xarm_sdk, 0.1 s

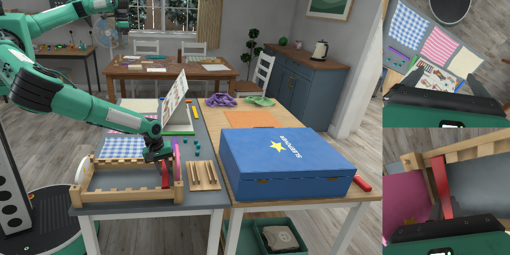R 546 -597 68, 25 -10 -96, -89 36 -27, 24. L 576 48 453, 0 0 -100, 0 100 0, 110. Base. Camera 248 -1330 688, 43 77 -47, 88 -47 4
right.set_servo_cartesian([545.8, -597.2, 68.1, -164.3, -0.1, -112.0])
right.set_gripper_position(185)
left.set_servo_cartesian([576.0, 48.1, 453.2, 179.9, -0.1, -180.0])
left.set_gripper_position(850)
base.move(0.0, 0.0, 0.0)

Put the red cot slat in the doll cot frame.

right.set_servo_cartesian([545.3, -596.5, 62.9, -164.2, -0.1, -112.0])
right.set_gripper_position(0)
left.set_servo_cartesian([576.0, 48.0, 453.1, 179.9, -0.2, -180.0])
